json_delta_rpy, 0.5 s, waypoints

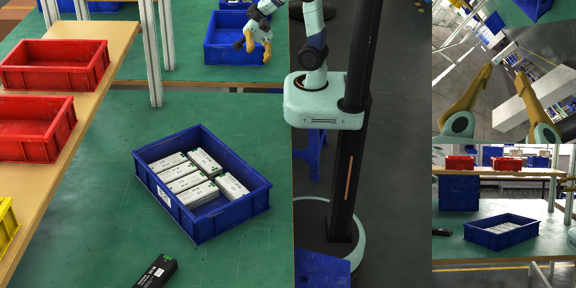R 232 152 323, -7 99 -13, -80 -13 -58, 45. Camera 190 1581 1038, 10 -80 -59, -99 -10 -3

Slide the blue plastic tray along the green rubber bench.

{"arm": {"position": {"x": 19.3, "y": 37.1, "z": -34.8}, "rotation": {"roll": 1.6, "pitch": -27.9, "yaw": 18.8}}}
